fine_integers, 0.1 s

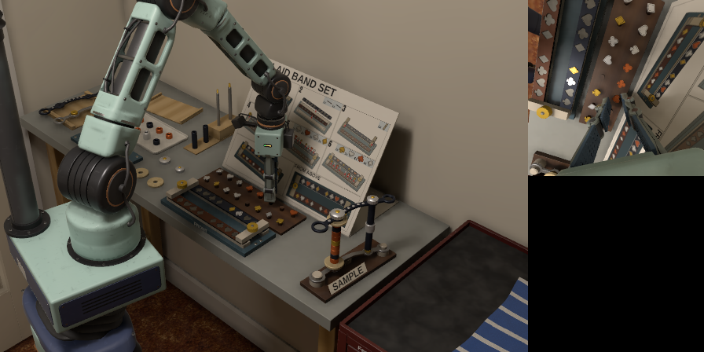R 481 109 48, 0 0 -100, 67 74 0, 25. Base. Camera -340 -1125 1093, 45 69 -56, 84 -54 0
48065,10908,4786,11312,29267,17,2499,0,0,0

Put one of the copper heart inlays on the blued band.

48066,10908,4336,11322,29258,19,2500,-1,9,0
